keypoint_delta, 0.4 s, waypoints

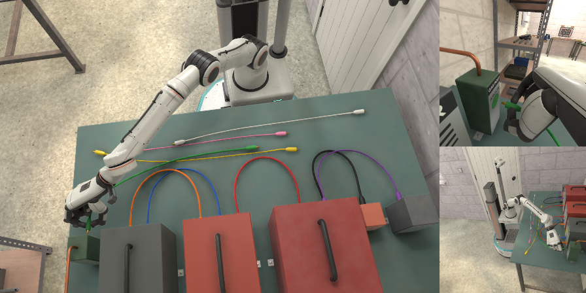R -534 1119 198, -11 84 -54, -98 -17 -7, 2, tips 24 48 155, 26 80 157, 9 64 89, -14 61 79, -31 59 72. Base. Camera 2021, -7 92 40, 100 7 0

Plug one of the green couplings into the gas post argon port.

R502499483495500500504501500t500508496i502493496m500500500r499501500l501500500 B500500500
